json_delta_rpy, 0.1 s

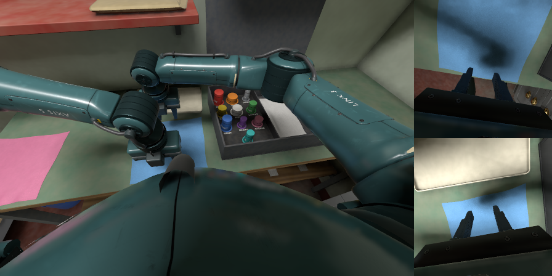R 489 78 68, 23 -1 -97, -1 -100 0, 45. L 309 81 69, 9 0 -100, -2 -100 0, 45. Base. Head -8 55. Camera 101 -10 460, 57 -8 -82, -14 -99 0

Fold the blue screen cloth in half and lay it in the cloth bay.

{"right": {"position": {"x": -0.8, "y": -0.1, "z": -10.6}, "rotation": {"roll": -0.2, "pitch": 0.3, "yaw": -0.1}}, "left": {"position": {"x": -0.1, "y": 0.6, "z": -10.4}, "rotation": {"roll": -0.2, "pitch": 0.2, "yaw": 0.0}}}
